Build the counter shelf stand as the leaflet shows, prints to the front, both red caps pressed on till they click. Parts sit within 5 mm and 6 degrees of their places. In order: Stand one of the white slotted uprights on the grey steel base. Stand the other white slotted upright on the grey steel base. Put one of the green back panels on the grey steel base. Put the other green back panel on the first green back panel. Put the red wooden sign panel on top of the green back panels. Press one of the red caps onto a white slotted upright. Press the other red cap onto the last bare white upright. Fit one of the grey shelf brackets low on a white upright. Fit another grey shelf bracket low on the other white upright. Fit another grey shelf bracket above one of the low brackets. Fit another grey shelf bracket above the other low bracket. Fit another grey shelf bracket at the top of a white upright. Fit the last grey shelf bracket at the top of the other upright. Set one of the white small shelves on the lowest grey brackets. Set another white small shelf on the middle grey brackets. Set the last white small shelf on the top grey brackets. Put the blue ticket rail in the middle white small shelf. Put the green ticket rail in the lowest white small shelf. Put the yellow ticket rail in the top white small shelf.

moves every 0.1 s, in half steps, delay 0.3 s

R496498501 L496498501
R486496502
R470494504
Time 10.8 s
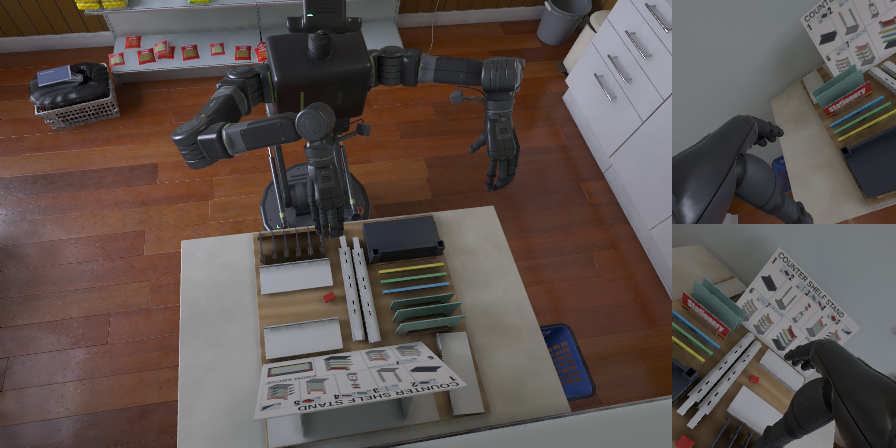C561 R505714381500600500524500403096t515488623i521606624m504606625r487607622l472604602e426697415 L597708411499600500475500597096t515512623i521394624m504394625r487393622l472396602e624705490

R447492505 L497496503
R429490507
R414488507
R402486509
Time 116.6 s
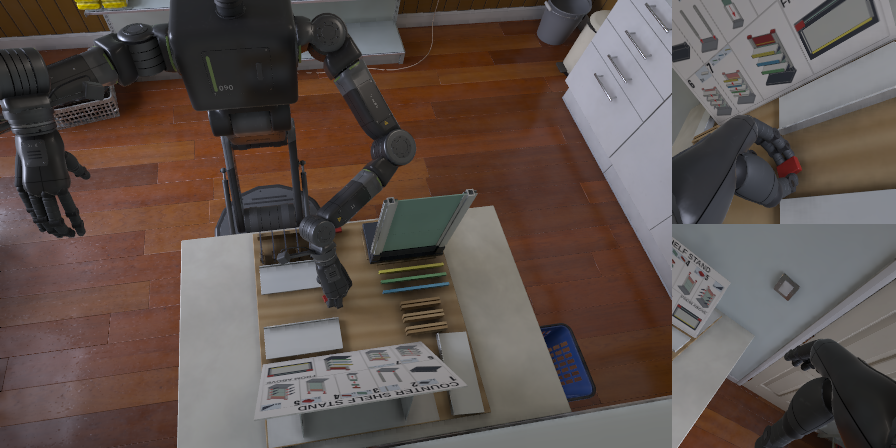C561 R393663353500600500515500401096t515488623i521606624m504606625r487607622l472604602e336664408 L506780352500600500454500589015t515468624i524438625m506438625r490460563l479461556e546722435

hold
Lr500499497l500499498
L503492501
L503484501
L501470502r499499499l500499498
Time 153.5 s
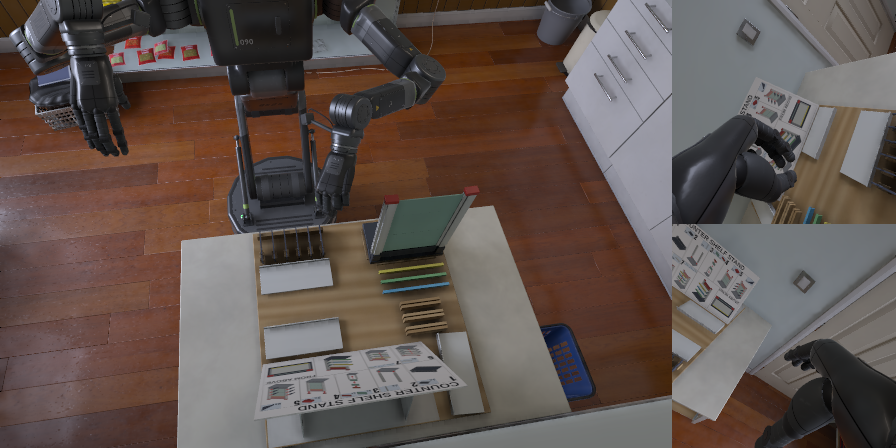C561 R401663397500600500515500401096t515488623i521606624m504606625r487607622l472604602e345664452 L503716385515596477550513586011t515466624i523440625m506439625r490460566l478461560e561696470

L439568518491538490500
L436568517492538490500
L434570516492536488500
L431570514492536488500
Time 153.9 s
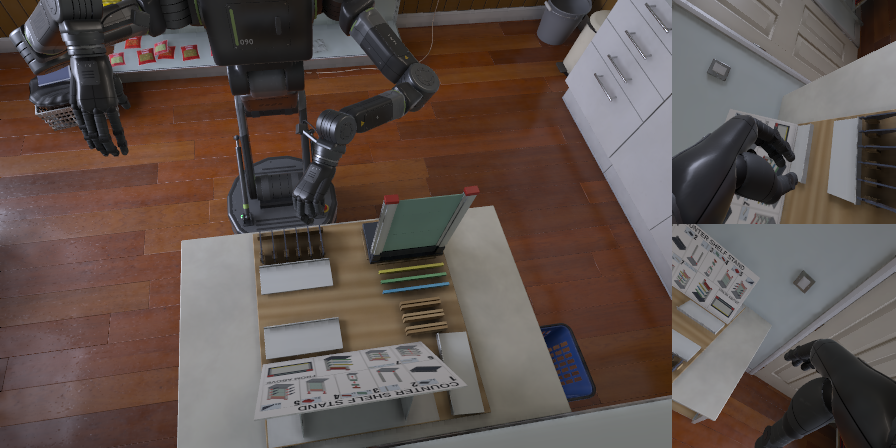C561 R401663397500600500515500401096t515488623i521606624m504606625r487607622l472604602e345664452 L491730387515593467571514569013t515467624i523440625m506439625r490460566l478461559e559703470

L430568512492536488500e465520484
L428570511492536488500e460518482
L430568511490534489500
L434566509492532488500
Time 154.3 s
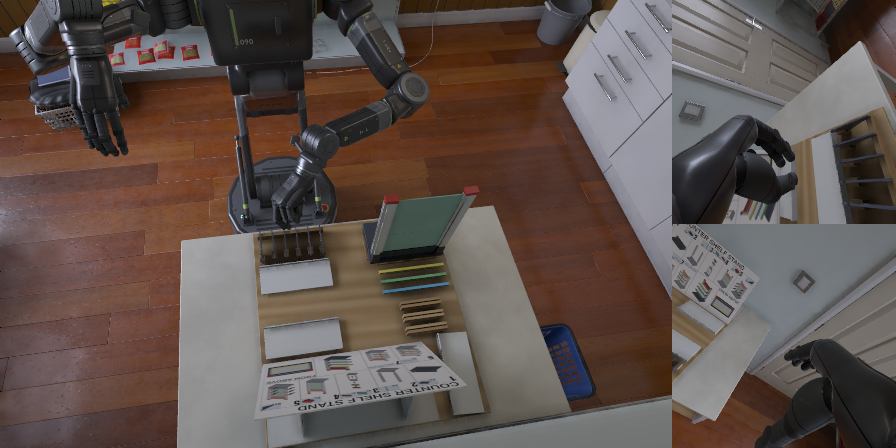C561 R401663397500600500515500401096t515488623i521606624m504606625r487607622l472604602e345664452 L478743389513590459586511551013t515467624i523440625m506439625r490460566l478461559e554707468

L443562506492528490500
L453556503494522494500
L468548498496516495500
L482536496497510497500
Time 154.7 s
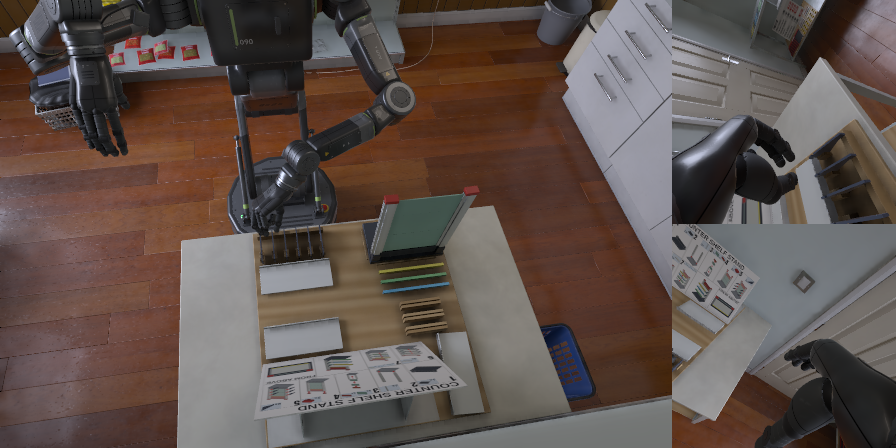C561 R401663397500600500515500401096t515488623i521606624m504606625r487607622l472604602e345664452 L462759390510586451597504526013t515467624i523440625m506439625r490460566l478461559e543712464

L494524496
hold
hold
hold
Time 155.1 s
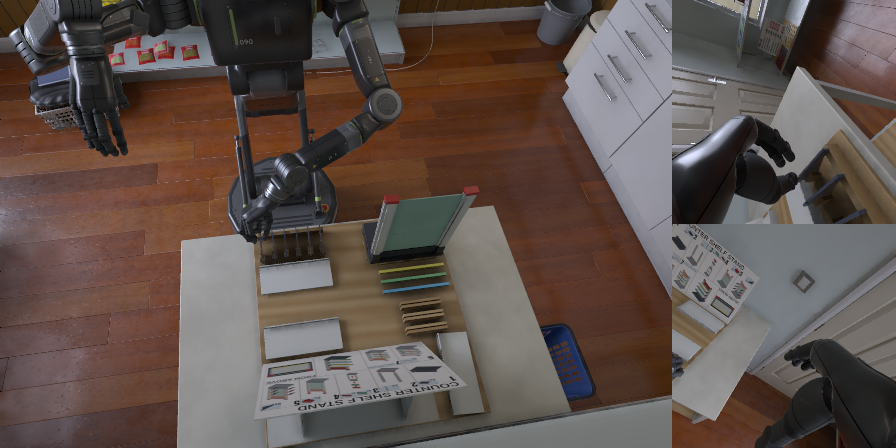C561 R401663397500600500515500401096t515488623i521606624m504606625r487607622l472604602e345664452 L456768389507585447599501516013t515467624i523440625m506439625r490460566l478461559e538715463

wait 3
L503498501
hold
hold
L503498503
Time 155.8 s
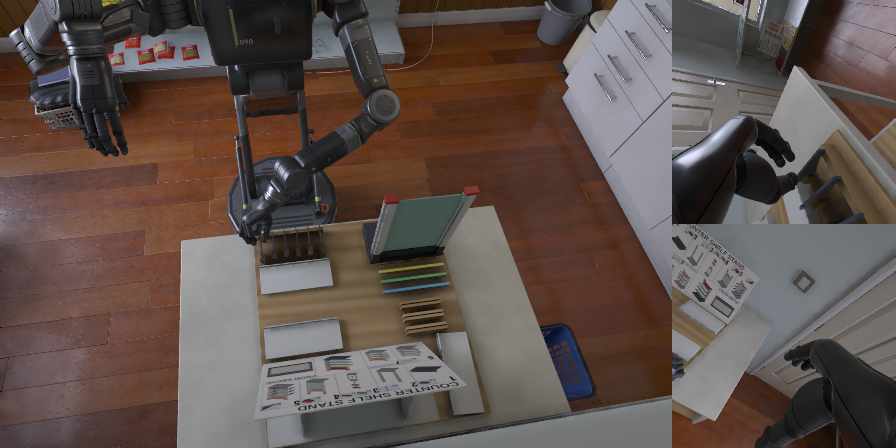C561 R401663397500600500515500401096t515488623i521606624m504606625r487607622l472604602e345664452 L456769389507585447599501516013t515467624i523440625m506439625r490460566l478461559e538715463

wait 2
L502506499
L501516496
L499528492500502500500
L499530490
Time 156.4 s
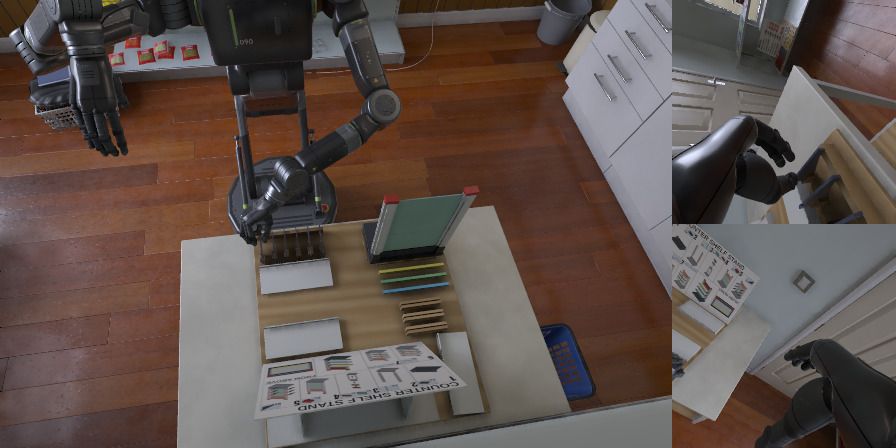C561 R401663397500600500515500401096t515488623i521606624m504606625r487607622l472604602e345664452 L456770389507585447599501516013t515467624i523440625m506439625r490460566l478461559e538715463

L501526491
L503518495
L504508499
L503502501
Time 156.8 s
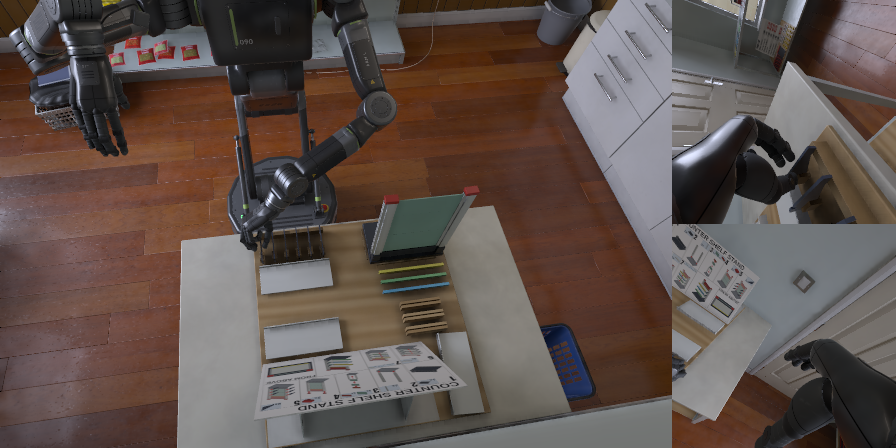C561 R401663397500600500515500401096t515488623i521606624m504606625r487607622l472604602e345664452 L456776387507585448599501515013t515467624i523440625m506439625r490460566l478461559e535717463

hold
Lt500496500i500502500m500503500
Lt500494500i500504500m500505500
L501498502t500494500i500505500
Lt500495500i500505500m500505500
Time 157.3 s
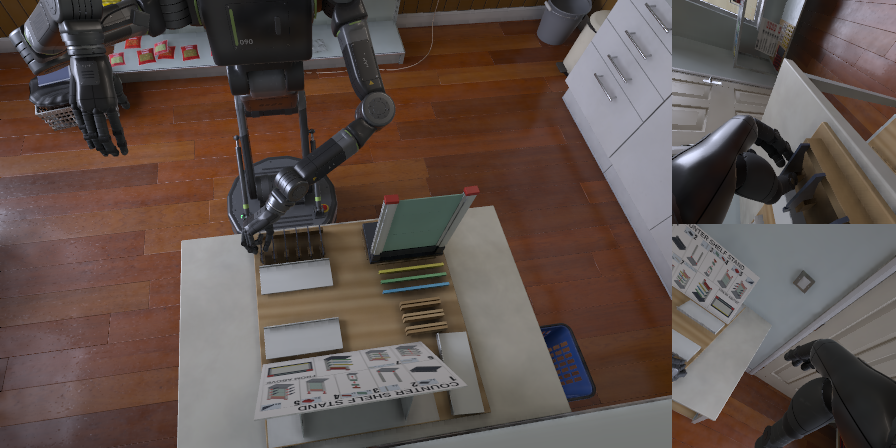C561 R401663397500600500515500401096t515488623i521606624m504606625r487607622l472604602e345664452 L456777386507585447599501515013t515467624i523440625m506439625r490460566l478461559e534717463

Lt500500499i500505500m500505500
Lt500501499i500505500m500505500
Lt501493498i500502499m500501499
Lt502483495i499504497m500503497r500499498l501499498
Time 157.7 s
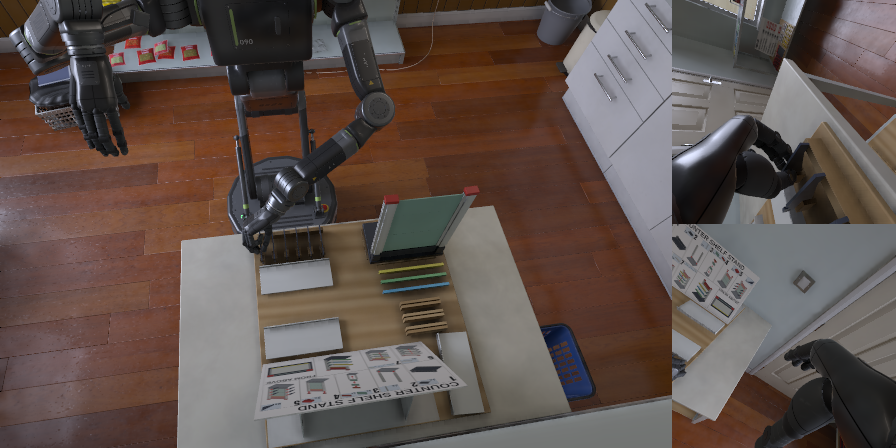C561 R401663397500600500515500401096t515488623i521606624m504606625r487607622l472604602e345664452 L456777386507585447599501515002t515462625i524446625m506445625r490460566l478461559e534717463

Lt502476492i498506497m500506496r500500497
Li498507497m499507496l501500497
Lt502480492i498509496r500500497l500500498
Lm499508495r500500497l500500498
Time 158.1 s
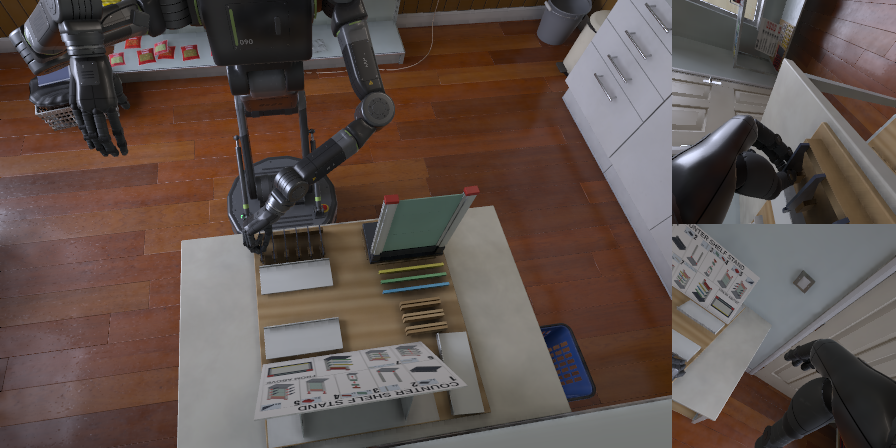C561 R401663397500600500515500401096t515488623i521606624m504606625r487607622l472604602e345664452 L456777386507585447599501515000t515461624i524447625m506447625r490459565l479460558e534717463

L499494503r500500497l500500498
L499488503m500508496r500500497l500499498
L499476503
L499462503r500499497l500499498
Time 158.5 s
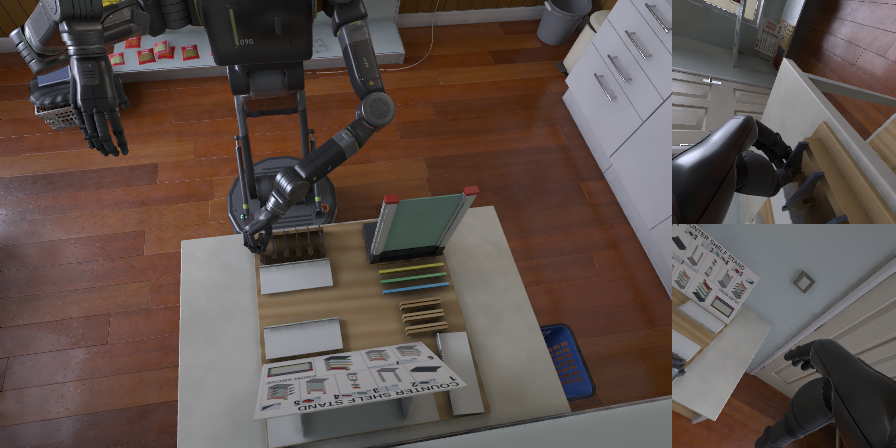C561 R401663397500600500515500401096t515488623i521606624m504606625r487607622l472604602e345664452 L457777386507585447599501515000t515460624i524447625m506447624r490460561l479460556e534717463

L499452503
L501450502
L509456503r499499499l500499498
L523462505500498500500
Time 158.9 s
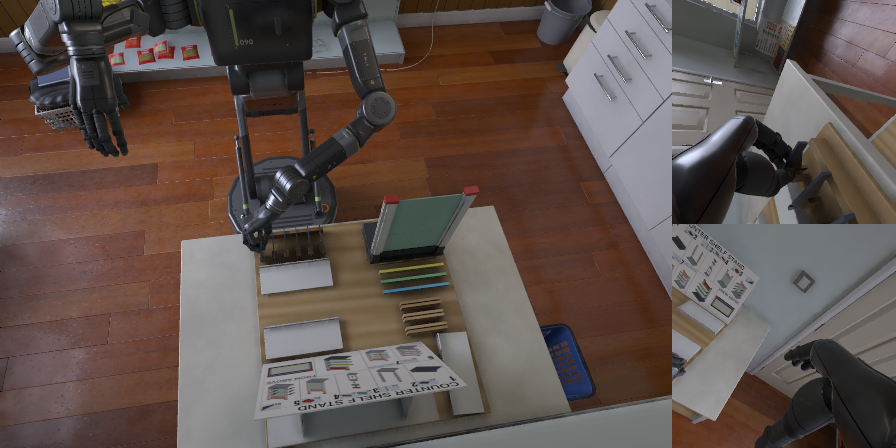C561 R401663397500600500515500401096t515488623i521606624m504606625r487607622l472604602e345664452 L456772387507585447599501515000t515459624i524447625m506446625r491459558l479459553e536715462

L541468510500496500500
L564474515499496498500r500498499
L587476520497494499500e571480529
L604478522497494497500
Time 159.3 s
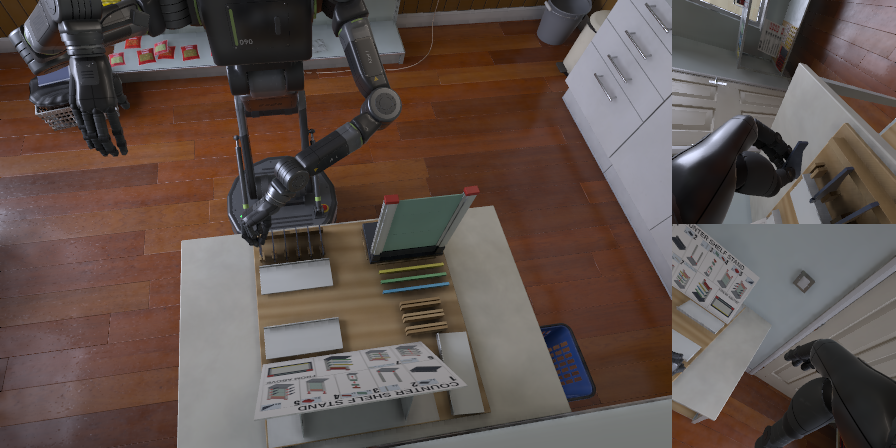C561 R401663397500600500515500401096t515488623i521606624m504606625r487607622l472604602e345664452 L458764387507585447599501515000t515459624i524447625m506446625r490458557l478458551e541712463

L613482522499492496500
L615486523499492498500
L615488523500490500500
L617490523500490500500
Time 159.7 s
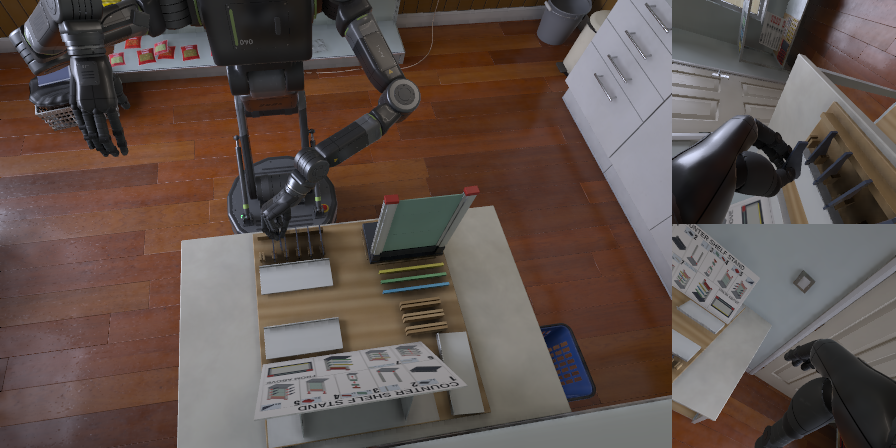C561 R401663397500600500515500401096t515488623i521606624m504606625r487607622l472604602e345664452 L477760390511584446598500519000t515459624i524447625m506446625r490457556l478458551e556708470

L618492520501490497500
L616494519502490499500
L616494519500488500500
L618496520501488502500e547468558
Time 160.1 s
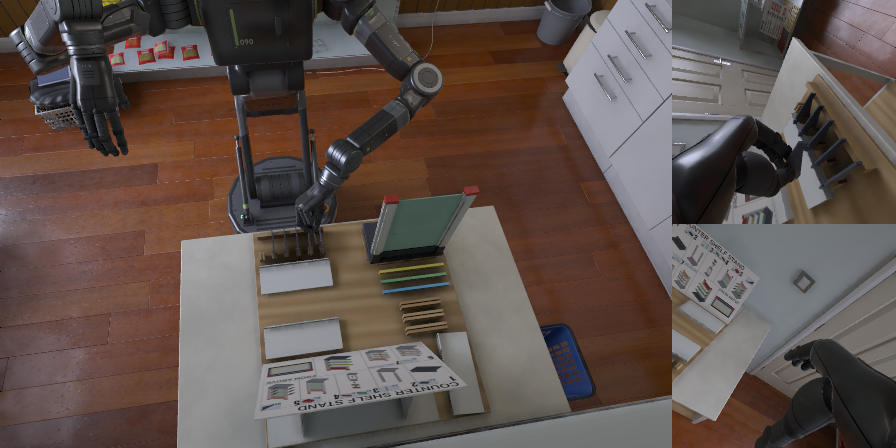C561 R401663397500600500515500401096t515488623i521606624m504606625r487607622l472604602e345664452 L500758395515583447597499526000t515459624i524447625m506446625r490457556l478458551e570704482

L616498521500488500500e540472556
L618498520500486500500e533478556
L615500523498486501500e530482558
L617500523496486501500
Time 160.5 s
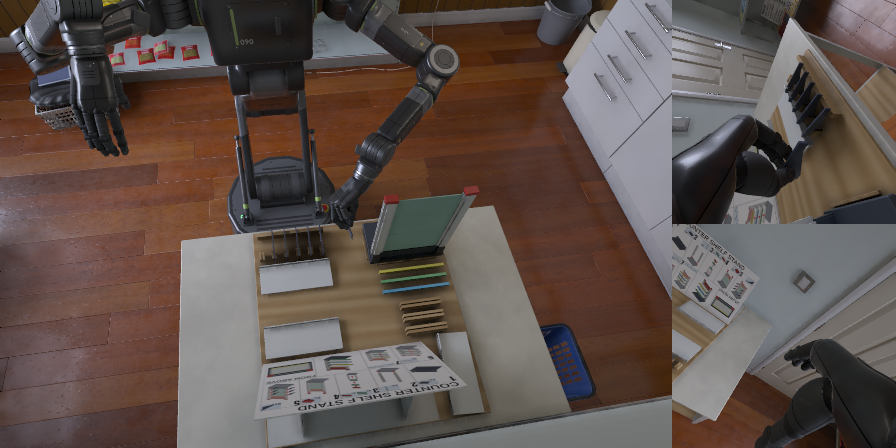C561 R401663397500600500515500401096t515488623i521606624m504606625r487607622l472604602e345664452 L524757398519584449594500534000t515459624i524447625m506446625r490457556l478458551e580698494

L615504523496488499500
L614502521496488499500
L611502518496488499500
L604504516496488499500
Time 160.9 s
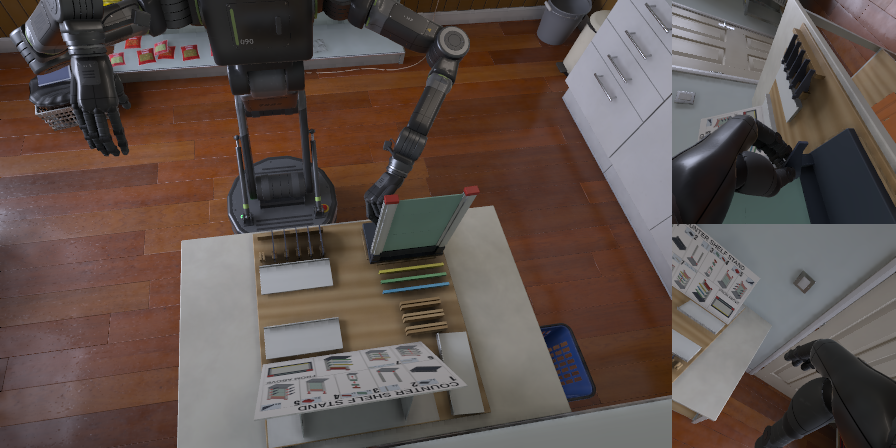C561 R401663397500600500515500401096t515488623i521606624m504606625r487607622l472604602e345664452 L548758403523583449591501542000t515459624i524447625m506446625r490457556l478458551e585695506

L588506511496488499500
L575506503496490499500
L555506494497494499500
L534506489497496499500
